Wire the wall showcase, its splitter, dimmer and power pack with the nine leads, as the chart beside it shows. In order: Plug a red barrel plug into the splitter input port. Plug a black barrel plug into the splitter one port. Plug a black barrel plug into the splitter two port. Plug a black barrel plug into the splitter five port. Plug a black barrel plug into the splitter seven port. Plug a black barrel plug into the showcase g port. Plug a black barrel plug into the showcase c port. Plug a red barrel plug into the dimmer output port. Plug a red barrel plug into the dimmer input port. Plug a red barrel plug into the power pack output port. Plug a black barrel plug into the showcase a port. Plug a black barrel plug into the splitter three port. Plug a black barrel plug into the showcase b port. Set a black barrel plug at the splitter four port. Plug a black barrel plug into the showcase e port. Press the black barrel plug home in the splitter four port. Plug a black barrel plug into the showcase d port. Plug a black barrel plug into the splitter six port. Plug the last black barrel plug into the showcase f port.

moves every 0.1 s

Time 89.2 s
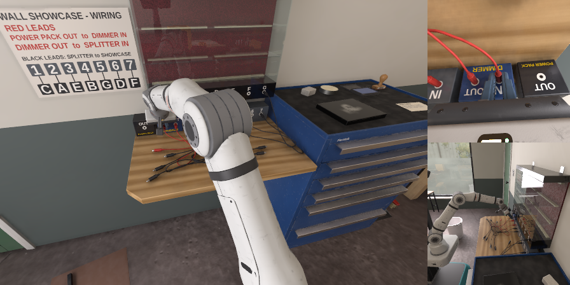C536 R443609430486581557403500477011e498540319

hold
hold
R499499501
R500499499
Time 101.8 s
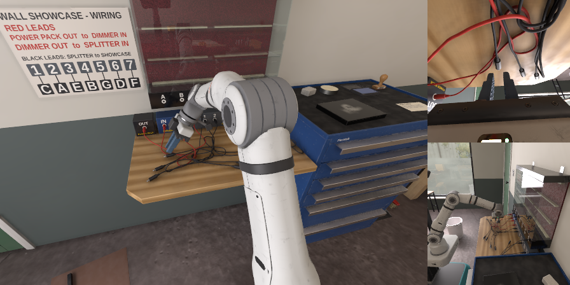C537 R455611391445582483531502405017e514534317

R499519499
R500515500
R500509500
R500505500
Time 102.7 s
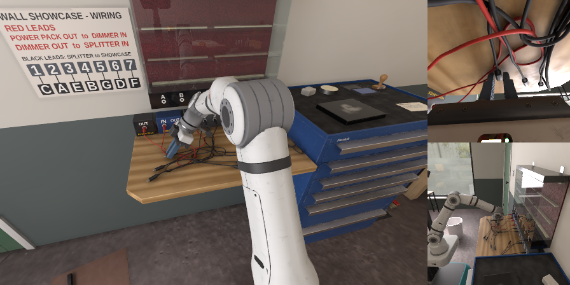C537 R454617391444581484530502404012e513535318

hold
hold
hold
R500497498
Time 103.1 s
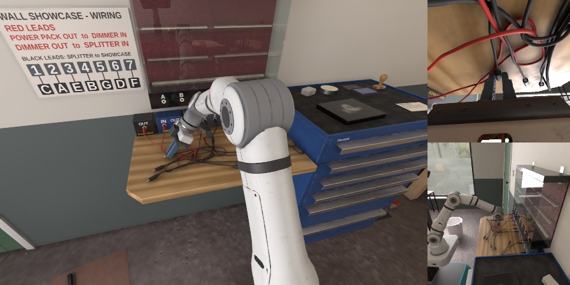C537 R454617391444581485529502404012e513535318

R500489498
R499473499500503500500
R499458499500509500500
R499448498500520501500
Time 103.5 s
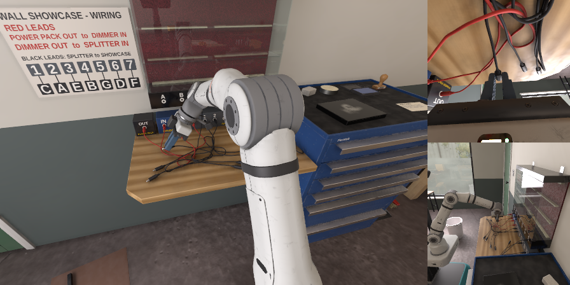C537 R454605391443582489521501402012e515532314

R500446497500530501500
R500449499500537502500
R500454503500540502500
R499462510500542502500
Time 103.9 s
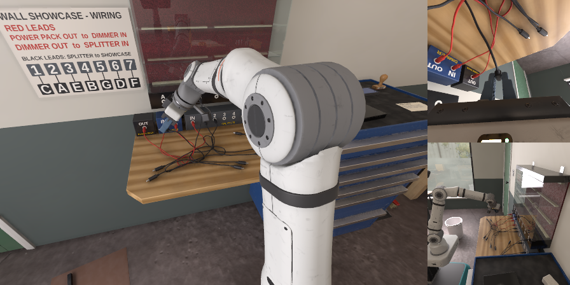C537 R454587391442580515477501403012e520524296

R499468515501542502500
R498477521501541502500
R497485527502540502500
R495494533502540501500
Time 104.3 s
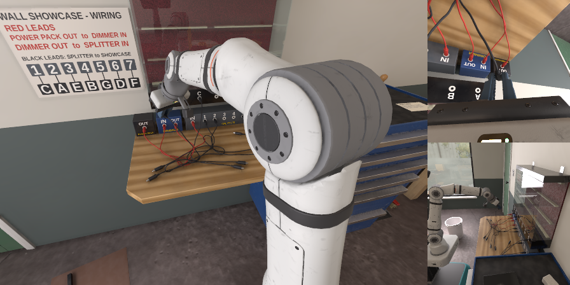C537 R453577400460578548423500436012e519522289

R494501537502539501500
R493507541502533501500
R493509543502525501500
R493508539501516501500
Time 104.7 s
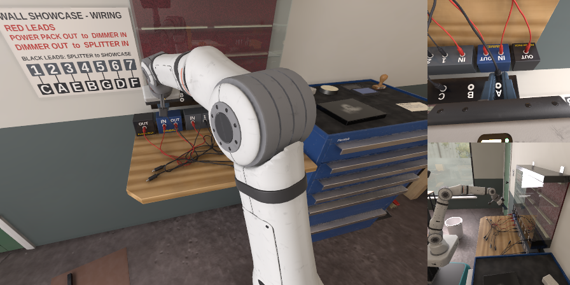C537 R450579416482577562404500473012e510526299

R493506533
R496503521
R498502510
R499500502
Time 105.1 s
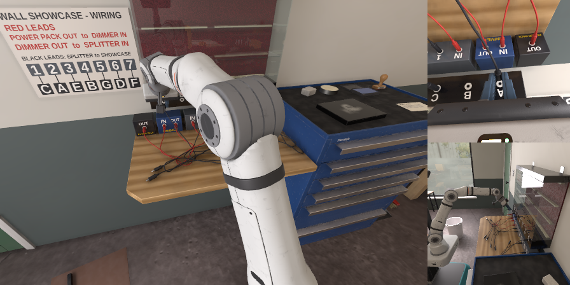C537 R449580424484576563403500476012e506531307

hold
hold
hold
hold
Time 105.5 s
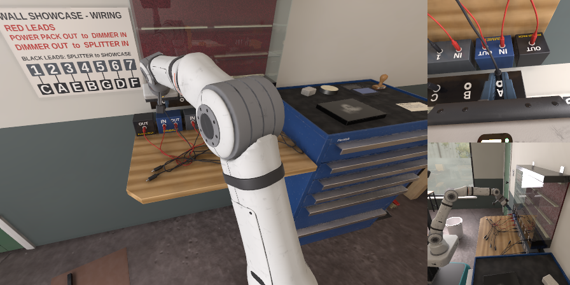C537 R449580424484576563403500476012e506531307

R499499504501501500500
R498498508503501500500
R497498510
R498499510
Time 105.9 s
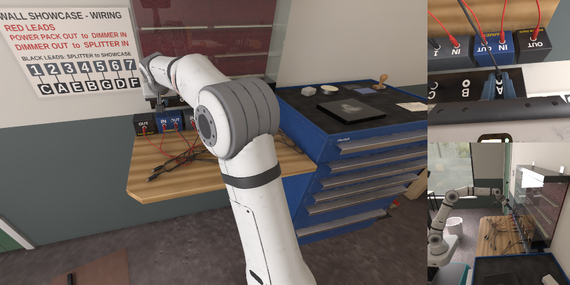C537 R448580427485575565403500477012e505532309

R498500510
R498500509
R498499508
R497499509
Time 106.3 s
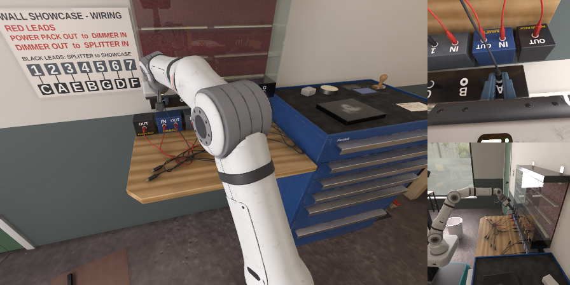C536 R447580430485575564403500477012e503534312

R497499509501500501500
R498499508
hold
hold
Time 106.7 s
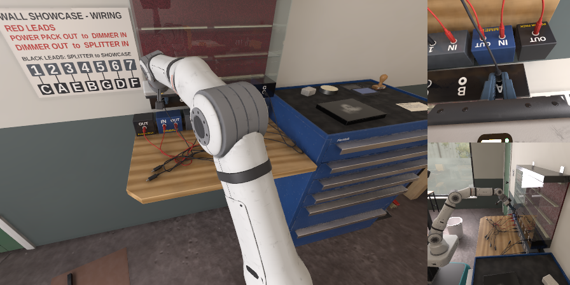C536 R447580431485575564403500477012e503535314

hold
R500499501
R500499498
hold
hold
